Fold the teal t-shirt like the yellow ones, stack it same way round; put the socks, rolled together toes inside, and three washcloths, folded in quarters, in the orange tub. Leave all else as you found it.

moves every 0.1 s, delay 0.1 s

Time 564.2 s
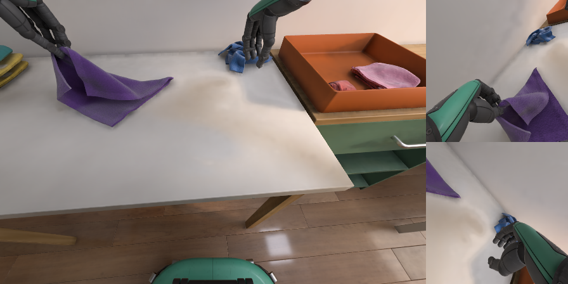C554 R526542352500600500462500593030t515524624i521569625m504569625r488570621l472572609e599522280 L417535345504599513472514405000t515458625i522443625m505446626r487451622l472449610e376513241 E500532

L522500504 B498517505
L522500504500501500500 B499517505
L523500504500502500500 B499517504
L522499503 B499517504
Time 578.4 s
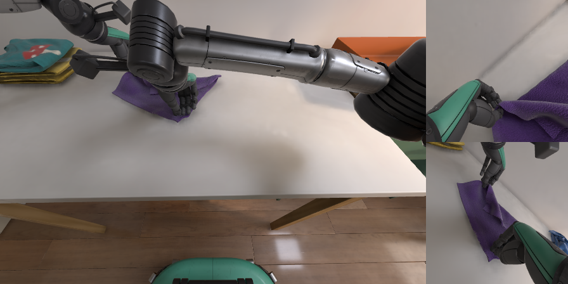C554 R477565328500600500489500599000t512549622i521548625m502548624r488547621l472549609e565526294 L440560370500600504491504400007t515461623i521439625m504440625r487439623l471437610e395504270 E500532

Lt500507500i500496500m500496500r500496499l501496499
Lt500501500
Li500501500
hold
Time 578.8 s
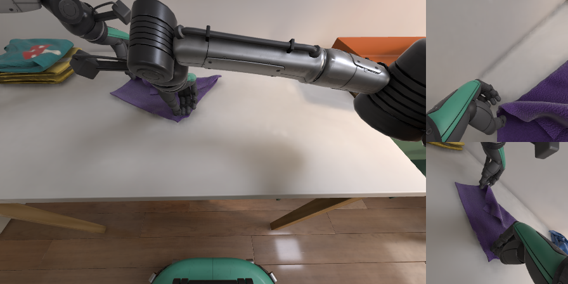C554 R477565328500600500489500599000t512549622i521548625m502548624r488547621l472549609e565526294 L440560370500600504491504400031t515477624i521430625m504430625r487431622l473429609e395504270 E500532

Lt500499500
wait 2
R500498499501500500500 L500495500500502500500
R500495499502500500500 L500490501500504500500
R500494499502500500500 L499487500500506500500
R500495499 L498486499500508500500
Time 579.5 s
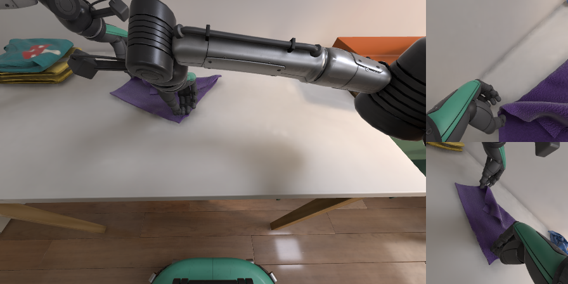C554 R477564328500600501489499599000t512549622i521548625m502548624r488547621l472549609e565526294 L440558370500600503488503401030t515476624i521431625m504430626r487431622l473428609e395503270 E500532

R500496499501499500500 L497487498500510500500
R500497500 L497489498500511500500
R500498500t503499501i500500499m502502501r500504500l500502500 L497493497500512500500
R500498500501499500500i500501500m502502500l500504500 L496496496500513500500
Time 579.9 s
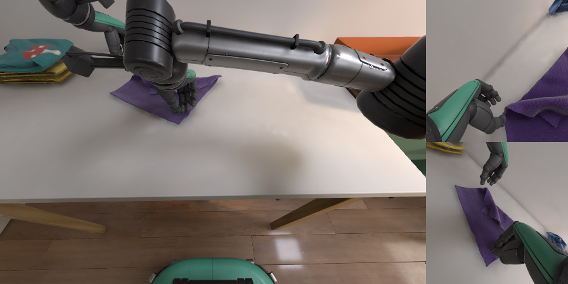C554 R477562328500600503488497599000t512549622i521548625m502548624r487547621l472549609e565525294 L439553370501600503474503403030t515476624i521431625m504430626r487431622l473428609e394504269 E500532

R500498500t503502500i500498499m502501500 L495498494500513500500
R500498500t503510495i499492497m500498498 L494498493500513500500
R500498500t502506497i499493498m500498500 L493499492500514500500
R500498500t501499499i500497499m499500500 L493499492500514500500
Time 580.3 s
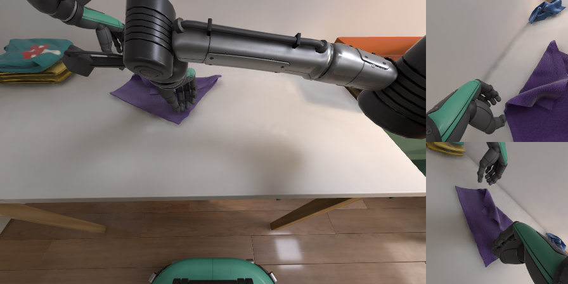C554 R477562328500600504488496599000t514548623i522552626m504550625r488551621l472553609e565525294 L437552367501600503456503410030t515476624i521431625m504430626r487431622l473428609e391507267 E500532

R500498500501499500500t501497500i500498499m500501500 L493499491500514500500
Rt500496501i500499500m500502501 L493499491500514500500
R501498500t500499500m500502501 L494499491500514500500
Rt500500499 L496500491500513500500
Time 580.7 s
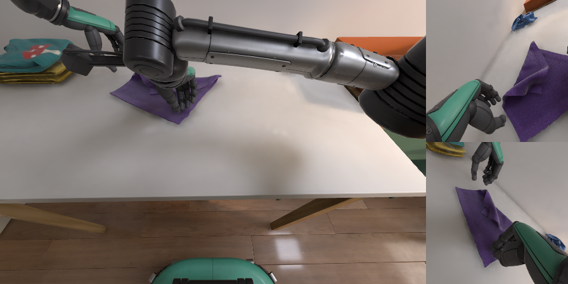C554 R477561328500600504487496599000t513545623i522549625m503549625r487551621l472553609e565524294 L434551364502600503440503420030t515476624i521431625m504430626r487431622l473428609e389509266 E500532

Rt500500499 L496501492500513500500
R500499500 L497501493500513500500
Rt501501500i501501500 L498504494500512500500
R500498500 L498506495500511500500
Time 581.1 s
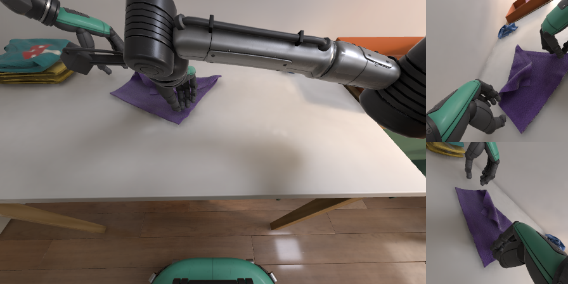C554 R477561328500600505487495599000t513544622i522550626m503551626r487551621l472553609e566524294 L432552361502600502425503434030t515476624i521431625m504430626r487431622l473428609e388512266 E500532

L499508495500510500500
L499508496499510500500
Rt501501499m500499500 L499508496499509500500
R500499500 L499507497500507500500
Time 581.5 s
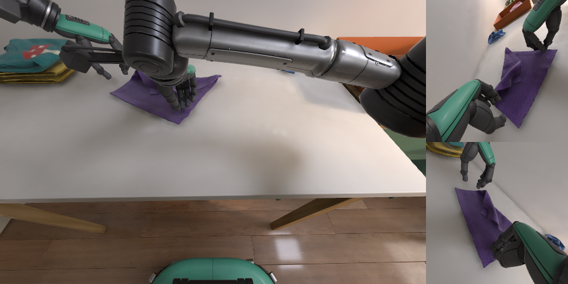C554 R477560328500600505487495599000t513544623i523549625m503551626r487551621l472553609e566524294 L431555358503600502414503449030t515476624i521431625m504430626r487431622l473428609e389513267 E500532

L500504498
hold
hold
hold
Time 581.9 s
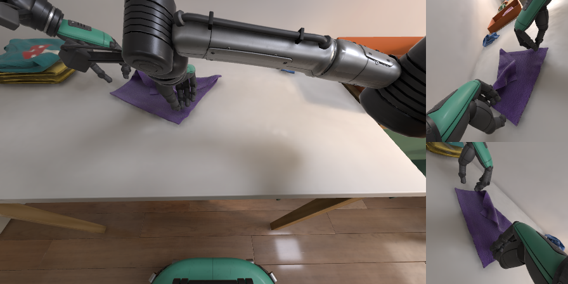C554 R477560328500600505487495599000t512543622i523548625m503551626r487551621l472553609e565524294 L431557358503600501411503455030t515476624i521431625m504430626r487431622l473428609e389514268 E500532

Rt500499500i501505502m500502500r500502500l500502500 L500500498500501500500t500504500i500496500m500496500r500496500l500496500
R499499499501499501500t500489502i502513503m499510501r500509501l500507500 L500501497
Rt500478501i501523503m499521502r500520501l499519500 L500502496
R499499499500499500500t501477501i500520501m500521501r500517500l500516500 L501503496500501499500
R499499499500499500500i499518499m501514499r500510499 L501503496500502499500
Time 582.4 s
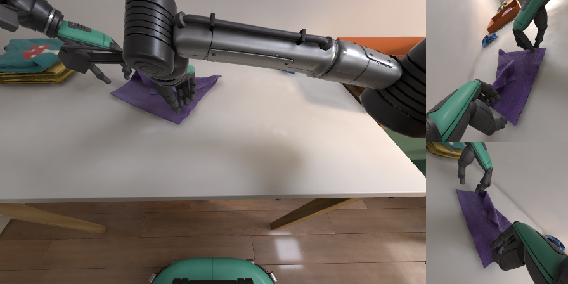C554 R477560328499600505486494599010t512534624i524557627m502560627r487560622l472560610e566524294 L431557357503600501410503456037t515479624i521427625m504427626r487427622l472425609e389515267 E500532

Rt501493500i499510498r500506499l501508499 L501504496
R500499500500499500500t501499500i499506498r500504500 L501504496501501500500
R500500499i499501499m501500499l500504500 L501504496501501500500
R500501499500499500500 L500504496500501499500e499497499
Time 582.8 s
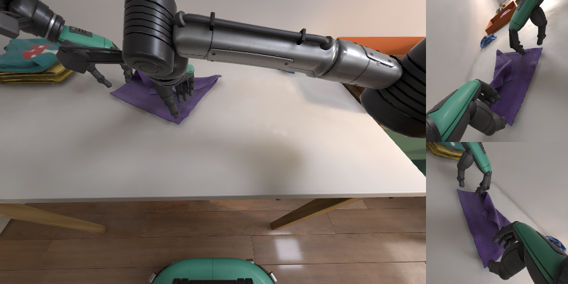C554 R476560328499600505484495599041t513518623i522574627m503574626r487572621l473575609e566524294 L432559355504600502410504457038t515480624i521427625m504426626r487427622l472425609e388516266 E500532

R500503499t501501501 L501504497500501499500e500496500
R500504500 L501504498500501500500
R500505500500499500500i499499500 L501505498
R500505500 L500505498500501500500
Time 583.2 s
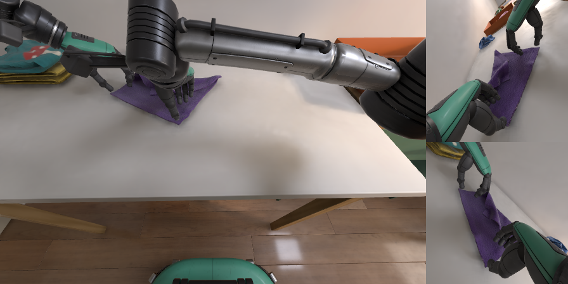C554 R476561328499600505483495598039t514519624i522574626m504574625r487573622l472576609e566525294 L432561354505600502409505459038t515480624i521427625m504426626r487427622l472425609e387515265 E500532

R500504499 L500503499
R500502499
L501500500
hold
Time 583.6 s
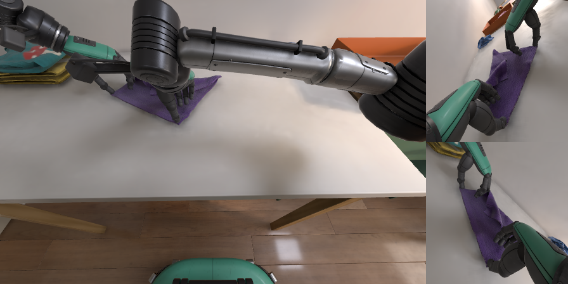C554 R476563328499600505483495598038t515520624i521573626m504574625r487573622l472576609e566526294 L432563354505600502409505460038t515480624i521427625m504426626r487427622l472425609e387516265 E500532

hold
hold
R500501500 L500501499
R500503500 L500503499
R500504500 L500504500
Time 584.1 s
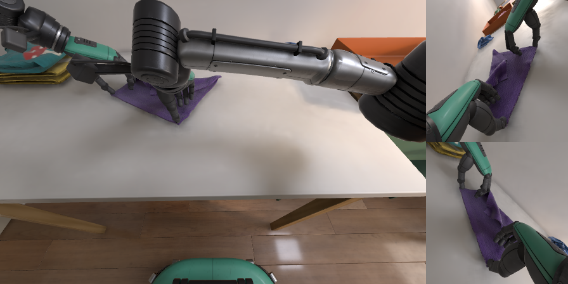C554 R476564328499600505483495598038t515520624i521573626m504574625r487573622l472576609e566526294 L432564354505600502409505460038t515480624i521427625m504426626r487427622l472425609e387516265 E500532

R500504500 L500503500
R500503500 L500503500
R500503500 L500504500
R500504500 L500504500
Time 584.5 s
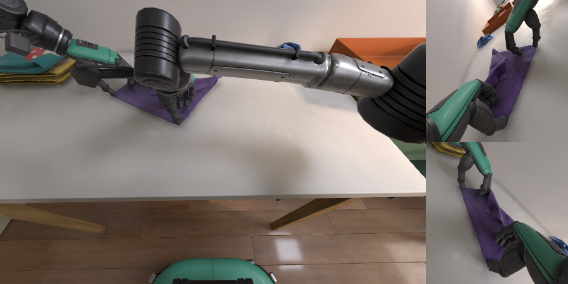C554 R476565328499600505483495598038t514520624i521573626m504574625r487573622l472576609e566527294 L432565354505600502409505460038t515480624i521427625m504427626r487427622l472425609e387516265 E500532

R500504500t501500500
Rt501500500
R500504501 Lt501500501
L500504500
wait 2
Rt501502500i500495499m500497500r500497500l500498500 Lt501497500i500503500m500503500r500503500l500503500
R500504501t501504500i500493499m500495500r500495500l500496500 L500505501t501494500i500505500m500505500r500505500l500505500
